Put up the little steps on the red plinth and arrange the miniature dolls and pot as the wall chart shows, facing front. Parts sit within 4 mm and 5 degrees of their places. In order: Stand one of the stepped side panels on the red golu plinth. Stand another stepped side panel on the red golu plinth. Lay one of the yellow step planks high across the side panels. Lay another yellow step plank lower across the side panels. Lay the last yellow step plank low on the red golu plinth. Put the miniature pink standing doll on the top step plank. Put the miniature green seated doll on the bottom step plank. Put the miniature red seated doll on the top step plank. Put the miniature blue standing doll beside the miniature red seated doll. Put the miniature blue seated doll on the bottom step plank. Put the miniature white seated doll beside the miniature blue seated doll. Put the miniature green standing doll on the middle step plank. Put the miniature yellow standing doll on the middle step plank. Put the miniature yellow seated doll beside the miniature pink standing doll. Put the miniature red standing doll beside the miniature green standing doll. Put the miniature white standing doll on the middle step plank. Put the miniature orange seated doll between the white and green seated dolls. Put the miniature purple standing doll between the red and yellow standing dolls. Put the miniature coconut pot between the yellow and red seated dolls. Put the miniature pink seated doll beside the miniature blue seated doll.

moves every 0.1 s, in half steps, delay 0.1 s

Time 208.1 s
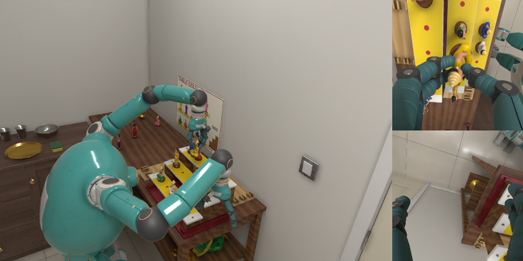C526 R531689458500600500421500562126t500425645i512575646m488574646e479656410 L512672552500600500417500445006t500512645i512489646m488487647e455629600

B501491489
hold
hold
hold
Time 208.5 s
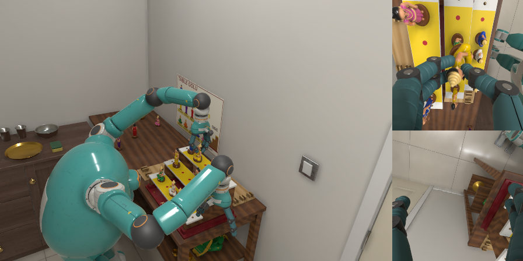C526 R530689454500600500423500563126t500425645i512575646m488574646e478656407 L513672549500600500416500446006t500512645i512489646m488487647e458629596

hold
hold
hold
hold
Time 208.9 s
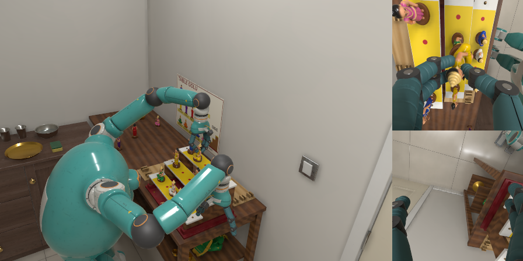C526 R530689454500600500423500563126t500425645i512575646m488574646e478656407 L513672549500600500416500446006t500512645i512489646m488487647e458629597

hold
L509510506503496496500
L519522514506492493500
L534538523508490489500
L544550532509488488500
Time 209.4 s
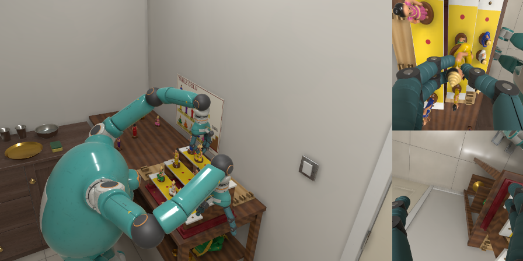C526 R530689454500600500423500563126t500425645i512575646m488574646e478656407 L516675551504600503418505443006t500512645i512489646m488487647e458631597

L548554533506490491500
L548552533503494495500
L545550530503498496500
L540548525
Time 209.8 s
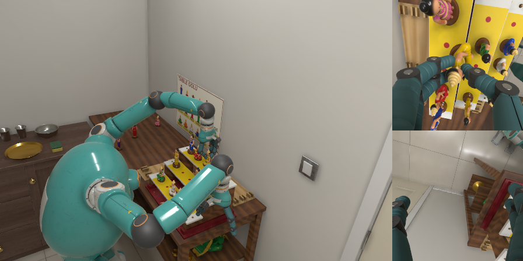C526 R530689455500600500423500563126t500425645i512575646m488574646e478656407 L526687558509599507422511439006t500512645i512489646m488487647e462637599

L527540516
L514532509
L505524503
L500518502
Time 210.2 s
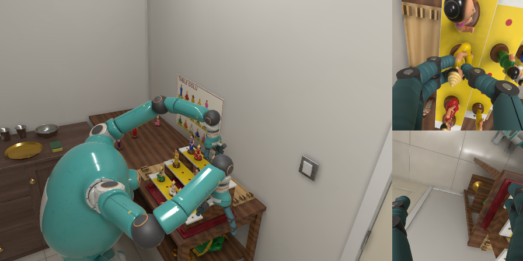C526 R530689454500600500423500563126t500425645i512575646m488574646e478656407 L532694561509599508422512439006t500512645i512489646m488487647e464641599

L500510500
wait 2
Lt500493497i500505498m500509496
Lt500498499i500502499m500503499
Lt500501500i500499500m500499500
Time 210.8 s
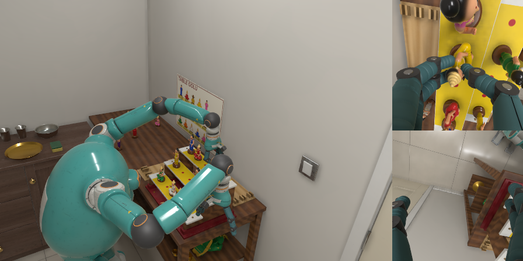C526 R530689454500600500423500563126t500425645i512575646m488574646e478656407 L532697561510599508422512439007t500512645i512489646m488487647e465642600

Lt500502500i500498500m500498500
Lt500503500i500496500m500497500
Lt500504500i500495500m500496500
Lt500511500i500491500m500491500
Lt500509500i500492500m500493500
hold
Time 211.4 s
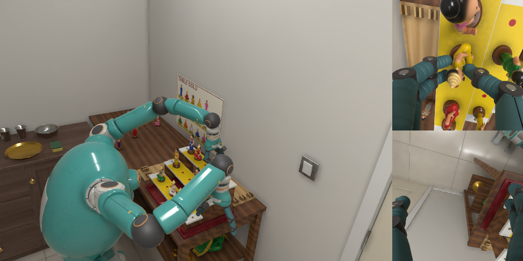C526 R530689455500600500423500563126t500425645i512575646m488574646e478656407 L532697561509599508422512439022t500520645i512481646m488480647e465642600

hold
L500498500
L500484500
L500466500
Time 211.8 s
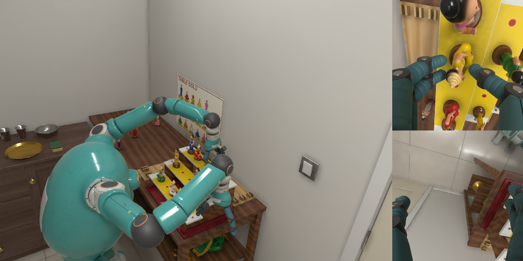C526 R530689454500600500423500563126t500425645i512575646m488574646e478656407 L532697561509599508422512439030t500524645i512477646m488477647e465641599

L498444500
L496432501e490472480
L485442511500496500500e484470497
L472462527500490500500e476472526
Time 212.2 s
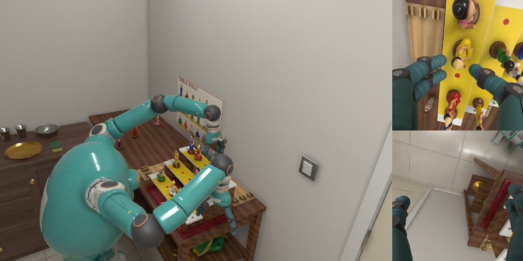C526 R530689454500600500423500563126t500425645i512575646m488574646e478656407 L531686561509599508422512439030t500524645i512477646m488477647e463638597

L452482551500484502500e465478560
Re496496499 L435480566498480502500e449472579
L424490572498478502500e439476585
L421492575500478502500
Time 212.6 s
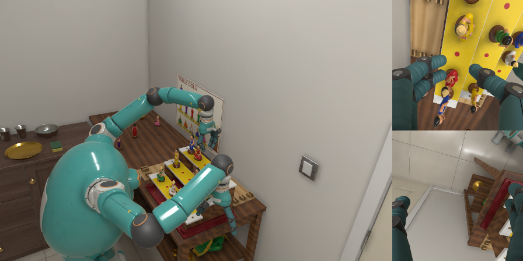C526 R530689454501600500423500563126t500425645i512575646m488574646e477655407 L522679571509599508429512431030t500524645i512477646m488477647e455631608

L421482575498478502500
L421488575497476504500
L423488576499476504500
L423488576500476502500e422496559
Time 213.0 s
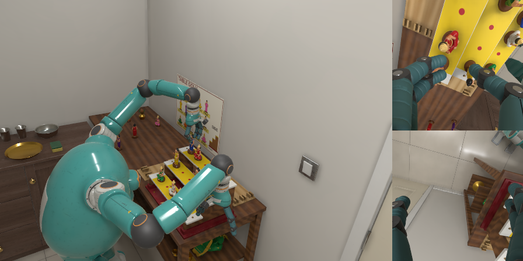C526 R530689454501600500423500563126t500425645i512575646m488574646e478656407 L502677589506600508444510418030t500524645i512477646m488477647e436629629

L423488576498476502500e419500556
L423490576498476502500e419510555
L424496578500476502500e422518551
L428504581500476502500e420526549
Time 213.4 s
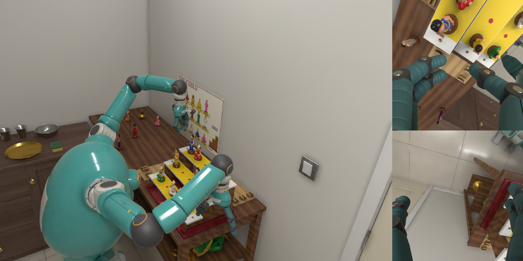C526 R530689454501600500423500563126t500425645i512575646m488574646e477655407 L487674604504600508457509410030t500524645i512477646m488477647e423630639

L431510584498478502500e419532544
L435520586498478502500
L439528585500476502500
L441534586500476502500
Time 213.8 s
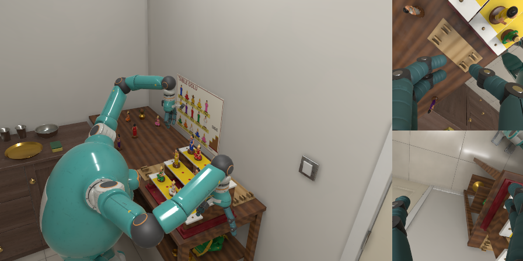C526 R530689454500600500423500563126t500425645i512575646m488574646e477655407 L471678625502600507476507403030t500524645i512477646m488477647e401640651

L443538586498478502500
L445538587498478502500
L445538587500478502500
L445538587500478500500
